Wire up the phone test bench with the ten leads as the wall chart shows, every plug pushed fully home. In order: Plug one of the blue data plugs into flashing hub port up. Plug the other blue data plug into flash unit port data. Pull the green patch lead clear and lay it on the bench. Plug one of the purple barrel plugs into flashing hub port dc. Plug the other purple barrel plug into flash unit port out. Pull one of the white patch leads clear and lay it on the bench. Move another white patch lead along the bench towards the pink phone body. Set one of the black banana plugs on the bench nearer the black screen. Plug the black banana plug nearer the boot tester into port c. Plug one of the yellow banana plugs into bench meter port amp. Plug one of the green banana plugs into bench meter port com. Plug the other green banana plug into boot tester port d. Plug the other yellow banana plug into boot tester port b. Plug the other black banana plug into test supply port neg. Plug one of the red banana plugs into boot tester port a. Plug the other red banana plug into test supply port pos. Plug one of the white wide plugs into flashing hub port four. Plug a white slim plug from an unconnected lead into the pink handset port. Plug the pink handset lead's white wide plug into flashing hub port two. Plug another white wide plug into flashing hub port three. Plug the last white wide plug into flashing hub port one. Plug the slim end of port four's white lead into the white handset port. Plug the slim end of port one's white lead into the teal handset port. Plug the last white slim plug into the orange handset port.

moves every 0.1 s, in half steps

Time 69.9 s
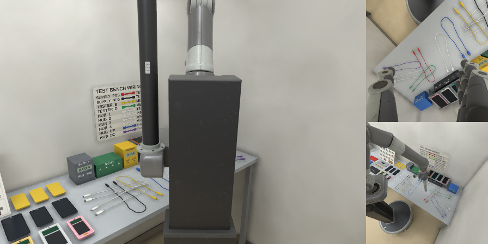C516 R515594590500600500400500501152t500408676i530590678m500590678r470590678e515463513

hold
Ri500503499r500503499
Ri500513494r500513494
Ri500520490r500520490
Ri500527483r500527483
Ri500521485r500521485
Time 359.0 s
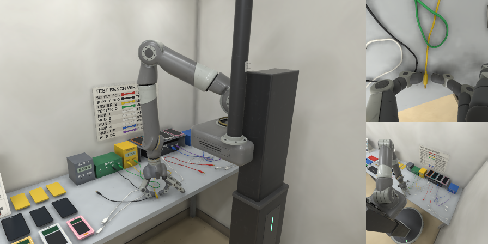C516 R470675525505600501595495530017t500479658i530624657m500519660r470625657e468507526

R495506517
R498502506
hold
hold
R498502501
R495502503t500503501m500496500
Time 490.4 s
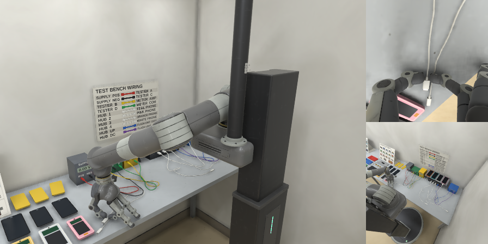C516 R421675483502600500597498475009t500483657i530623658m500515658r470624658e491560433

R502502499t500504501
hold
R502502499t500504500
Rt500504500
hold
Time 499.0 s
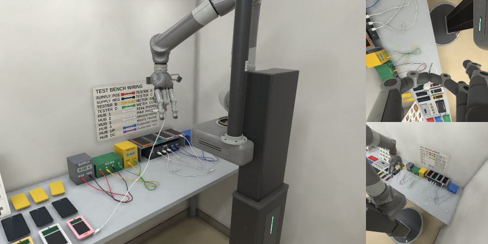C516 R475570532499600496541497409000t500494658i530595676m500513660r470595677e559453512

R549520583500522500500e505500487
R551528590500526500500e494498490
R548536593499528502500e477498500
R535554590499526502500
R516572583500526500500
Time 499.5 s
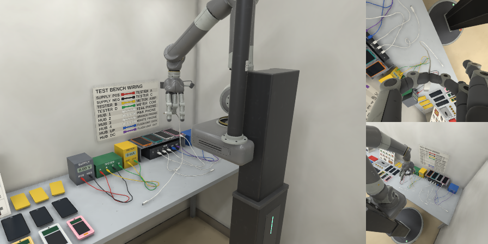C516 R489581559497600494515495401000t500494658i530595676m500513660r470595677e554453512

R495586569502528501500
R482594555502528501500
R475598547501526502500
R471600546501526502500
R470600546501526502500
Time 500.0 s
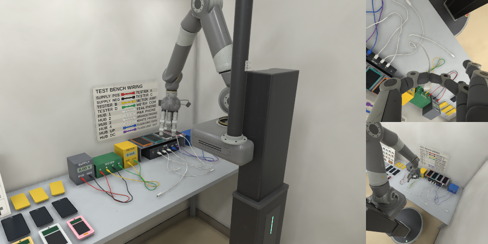C516 R483608574495600495488494401000t500494658i530595676m500513660r470595677e522459525

R472602544501528502500
R475604539501528504500
R478606536501526504500
R483606533501526502500e450570580
R487608528501526502500
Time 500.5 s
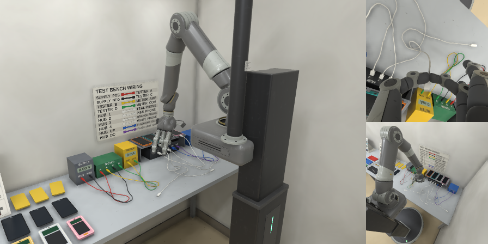C516 R478635584493600496465494406000t500494658i530595676m500513660r470595677e501478546

R490602532501526504500
R489592541501526504500
R487564559501524502500
R482536576501522502500
R481534580501520502500
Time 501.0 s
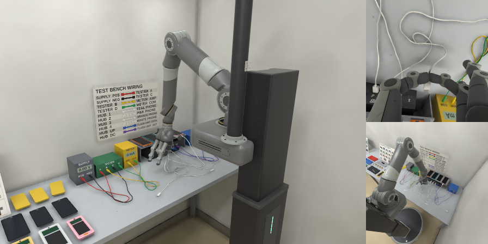C516 R474656601490600499442493418000t500494658i530595676m500513660r470595677e494496562

R480548576501520502500
R471552571501516502500e486564538
R461546562501510502500
R463530548
R471518532502502501500
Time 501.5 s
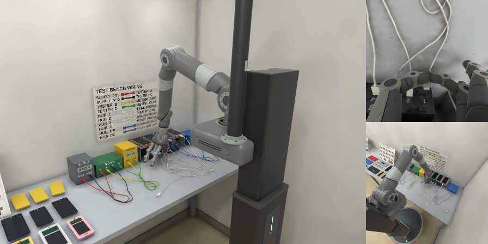C516 R466668618489599500434493425000t500494658i530595676m500513660r470595677e488513570

R485508517
R495502503
hold
hold
hold
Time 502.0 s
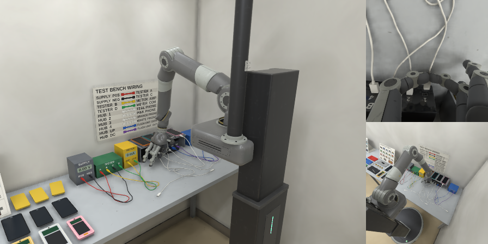C516 R465669619489599500434493425000t500494658i530595676m500513660r470595677e487515570

R495498503501502502500
R492498506501504502500
R494500509500504500500
R494502507
R495502505
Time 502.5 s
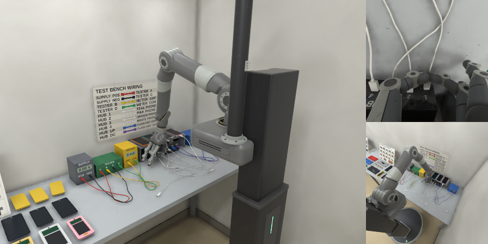C516 R463669621489599501432493427000t500494658i530595676m500513660r470595677e487516570

hold
hold
R499502504
hold
R497502503
R497502505
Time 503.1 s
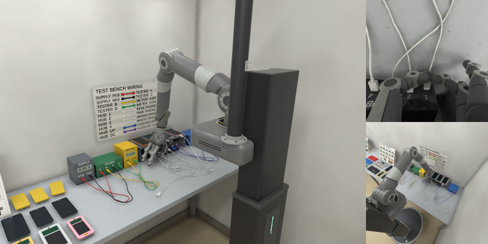C516 R463669621489599501432493427000t500494658i530595676m500513660r470595677e486517570

R494502507
R494500509
R491492512
R488484515
R488486515
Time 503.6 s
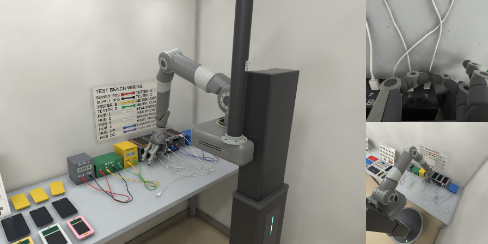C516 R463668621489599501432493427000t500494658i530595676m500513660r470595677e486517569

hold
hold
hold
hold
hold
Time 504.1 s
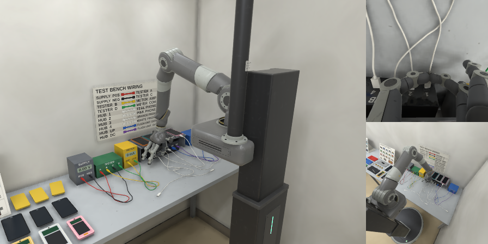C516 R463667622489599500432493427000t500494658i530595676m500514660r470595677e486516569

hold
hold
hold
hold
hold
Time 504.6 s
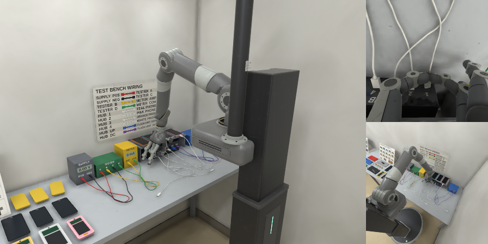C516 R463667622489599500432493427000t500494658i530595676m500513660r470595677e486516569

hold
hold
hold
R497498503500500500500
R502500499
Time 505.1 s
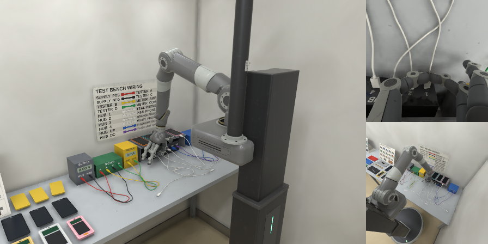C516 R463667622489599500433493426000t500494658i530595676m500513660r470595677e486516569

R505500497497500503500
R504498499494502507500
hold
hold
hold
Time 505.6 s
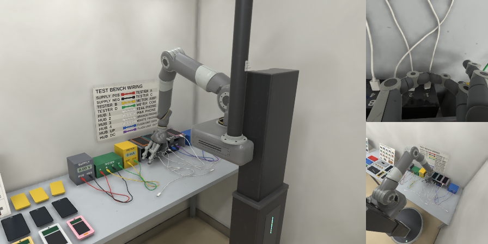C516 R464667621486599498432489427000t500494658i530595676m500513660r470595677e489516572

hold
R506498491
R513496481500496500500
R516496469501484498500
R516500463500472492500
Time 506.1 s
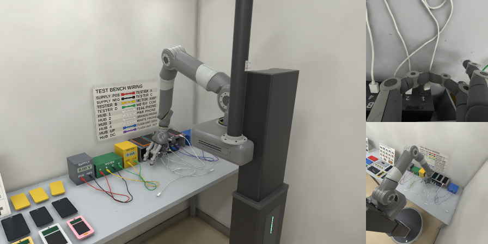C516 R466667616488599497439490422000t500494658i530595676m500513660r470595677e489513571

R513506458501464488500
R509514459504458486500e477500476
R507522465505460489500e478510480
R505530474504466491500
R502530484502480494500
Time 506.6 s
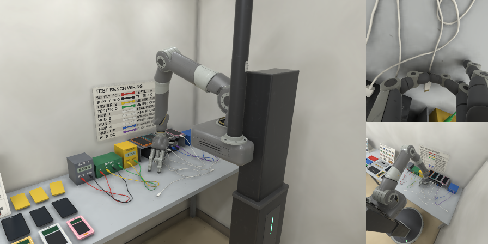C516 R469672608499600498467498406000t500494658i530595676m500513660r470595677e483515565

R500524492501494498500r500500499
Rt500503496i500506497m500492495r500508496
R502518492t500491498i500513494m500501498r500510495
Rt500483501i500519489m500508500r500521488
R500510494t500482502i500515491m500510501r500523484
